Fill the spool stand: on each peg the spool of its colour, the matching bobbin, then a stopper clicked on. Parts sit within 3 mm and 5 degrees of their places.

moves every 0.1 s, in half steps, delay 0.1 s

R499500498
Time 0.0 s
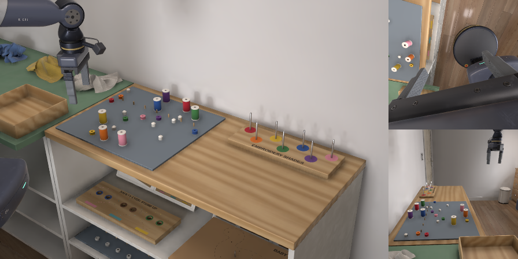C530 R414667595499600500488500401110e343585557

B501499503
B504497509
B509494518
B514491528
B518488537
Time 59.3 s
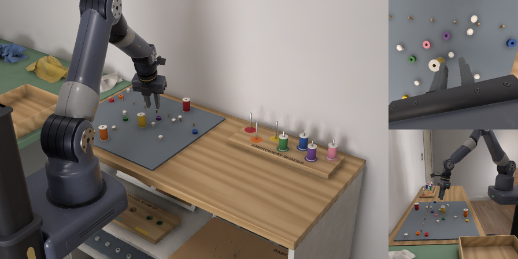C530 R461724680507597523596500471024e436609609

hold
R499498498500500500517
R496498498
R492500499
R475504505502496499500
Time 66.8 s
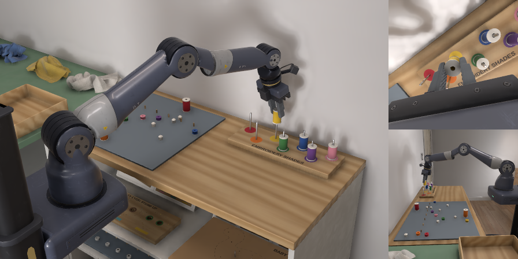C530 R564720655521597514557500418027e484643599

R499542498
R499546498
R499542498
R499536498
R499526498
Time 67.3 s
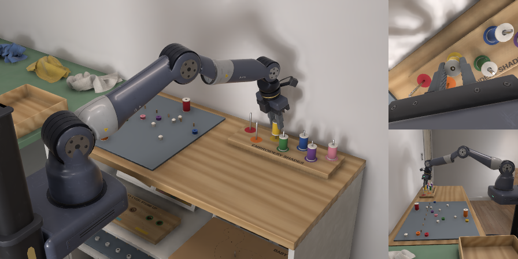C530 R564733655521597514557500418027e486650600

R499514498
R499504498
hold
hold
R499500498500500500514
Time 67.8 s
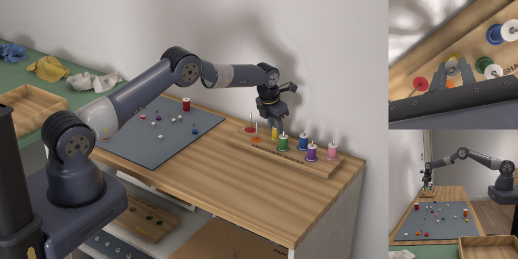C530 R564736655521597515557500418027e486651600

hold
hold
hold
R497494500
R497488500
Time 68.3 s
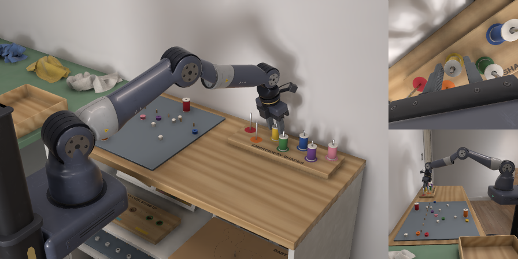C530 R564736655521597514557500418041e486651600

R499476498
R499462498
R494454500
R482452500500498500500
R459458501500492500500
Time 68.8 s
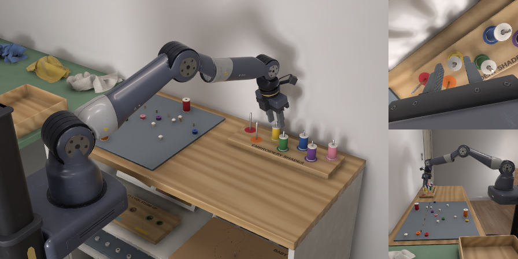C530 R563728655521597515557500418041e485647600

R430470505500486500500
R406482507498482501500
R389488508498480501500
R386492508500478503500
R386496508498478504500
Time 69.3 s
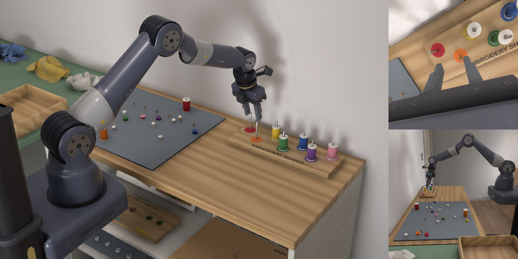C530 R538722657518597518570500428041e471624599

R383498508497478503500
R385496507498480501500
R382498506498478501500
R387500507498478501500
R386500508498478501500
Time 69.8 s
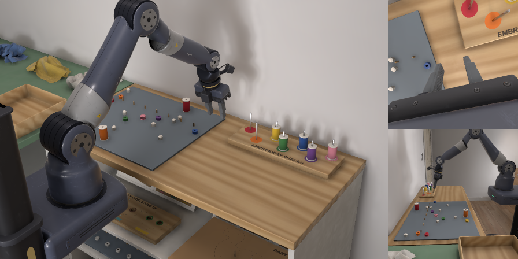C530 R510722658514597519582499442041e459613598

R385500507500480503500
R383502508498478504500
R386504508497478503500
R387504507498478501500
R386504505498480501500
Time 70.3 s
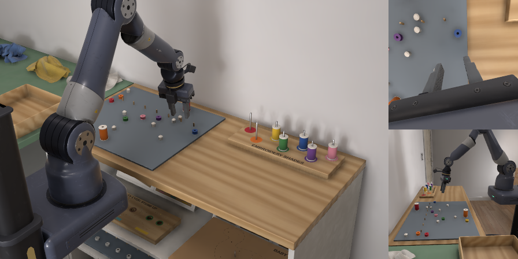C530 R478723660509598519592500460041e445605599

R385504507498480501500
R387506507498478501500
R387508507498478501500
R385508507498478501500
R385508507498478501500
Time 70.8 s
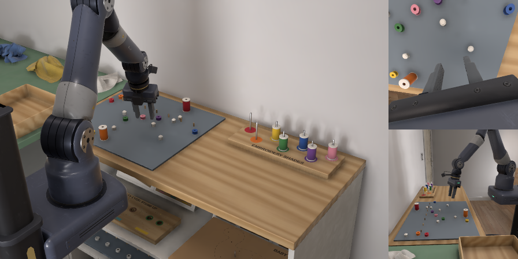C530 R444725662504598519598499481041e428601601

R389512506498478501500
R393514507498480501500
R402516505497482503500
R418516502500484503500
R443516501500490503500
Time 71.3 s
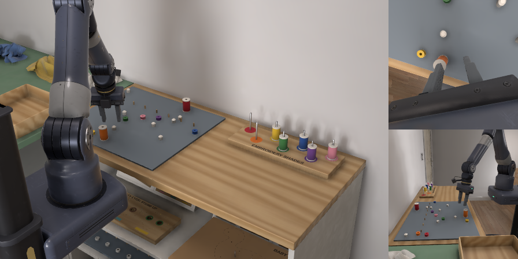C530 R417729664501598518600500499041e416602605

R466514500498494501500
R484510500500496500500
R494504500
hold
hold
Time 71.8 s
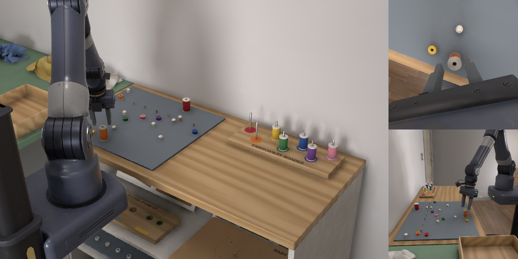C530 R412731664500598517600500502041e414604607

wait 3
R505500496
hold
R503498497
hold
hold
R500506497
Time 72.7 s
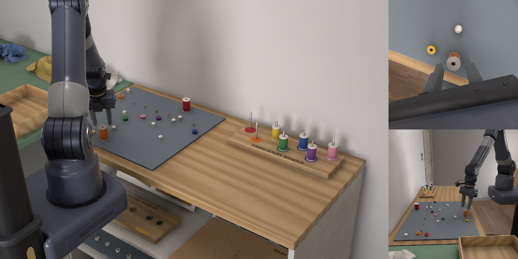C530 R413731664500598517600500502041e414604607

R500514497
R500522497
R500528497
R500528497
R500524497
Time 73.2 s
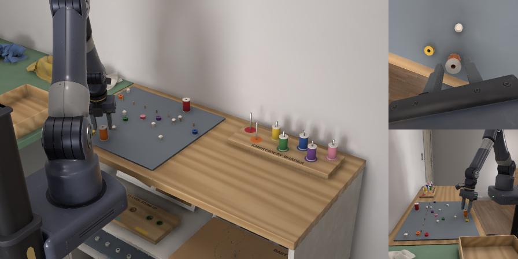C530 R413738664500598517600500502041e414607611

R502514499
R502506499
R502500499
R502500499500500500483
hold
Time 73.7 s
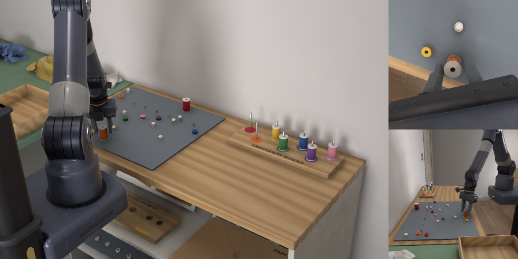C530 R413740664500598517600500502041e414609612

R500498497
hold
hold
R502494499
R504488499
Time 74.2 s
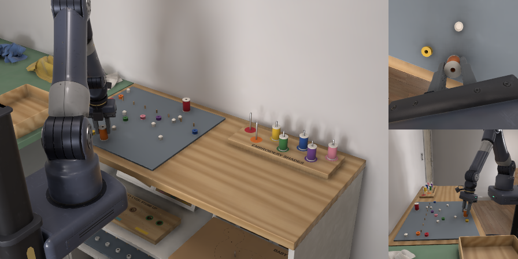C530 R413740664500599517600500502028e414608612

R516478497501502502500
R530470495501506502500
R557466493500512500500
R582466491499516498500
R599468489500520500500
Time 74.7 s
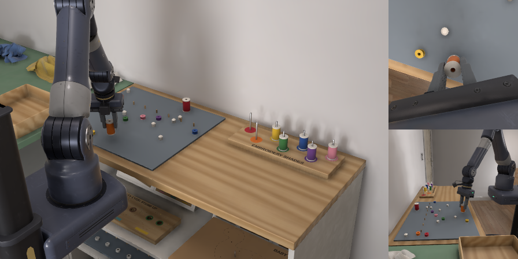C530 R424732663501598517600500494028e420604607

R609470489500522500500
R612472489500522500500
R612474489499522498500
R609476489500522497500
R612478489500522497500
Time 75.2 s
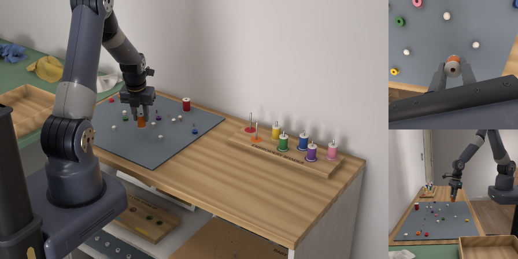C530 R454725661504598517596500474028e433602601

R609478489500522500500
R610480490500522500500
R609480489500522500500
R609480489500522497500
R610482487500522497500
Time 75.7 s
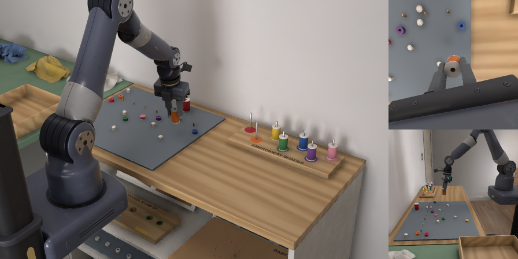C530 R480720659507599516590501456028e443604598

R612484489500522500500
R609484489500522500500
R610484487500522500500
R612486489502522499500
R609488489500522497500
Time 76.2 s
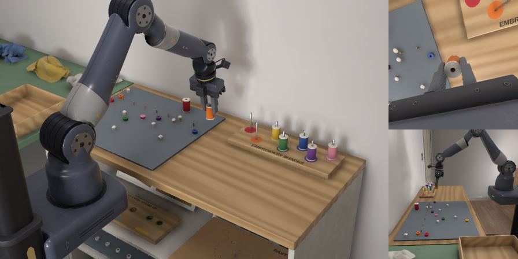C530 R510716656510599514579501439028e456610597

R609488489499522498500
R609490489500522500500
R596496489502520499500
R586498490500518497500
R564502492500514497500
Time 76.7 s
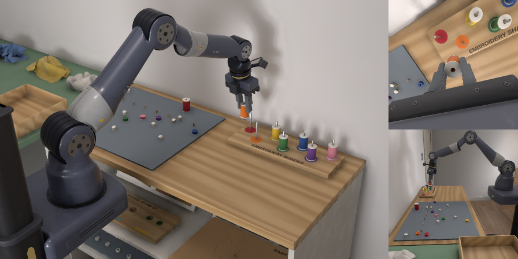C530 R541714654513599511564500423028e473624598

R546506495500510500500
R524508498
R509506498
R499502498502500499500
R499500498
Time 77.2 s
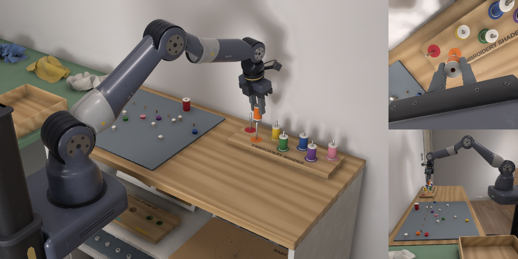C530 R547716653514599511561500421028e477630599

hold
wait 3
R496498498
R494498500
hold
hold
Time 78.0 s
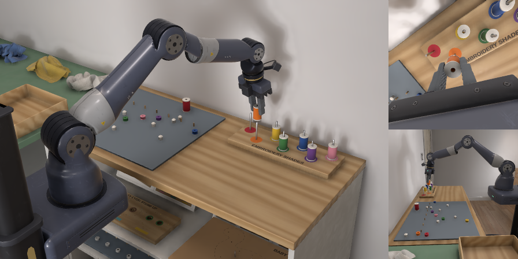C530 R547716654514598511561500421028e476629599

hold
R500506497
R500514497
R499516498
R499512498
R499512498
